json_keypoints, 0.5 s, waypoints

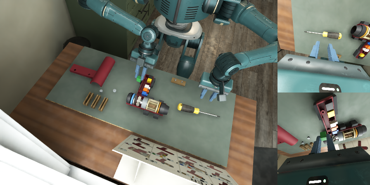R 452 -68 112, 37 -3 -93, 9 100 0, 19. L 477 241 156, 0 0 -100, 2 -100 0, 28. Base. Camera 973 99 839, -51 -16 -85, -36 93 3
{"right": {"points": [407.8, -63.4, 223.2, 450.5, -87.0, 111.8, 454.0, -48.0, 111.8]}, "left": {"points": [477.0, 240.6, 275.9, 477.7, 217.2, 155.8, 476.9, 265.2, 156.0]}, "base": [0.0, 0.0, 0.000]}

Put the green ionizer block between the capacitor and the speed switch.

{"right": {"points": [384.3, -26.6, 200.6, 431.2, -44.5, 90.1, 430.8, -8.4, 90.0]}, "left": {"points": [477.1, 240.7, 276.3, 477.8, 217.1, 156.2, 477.0, 265.2, 156.4]}, "base": [0.0, 0.2, 0.001]}
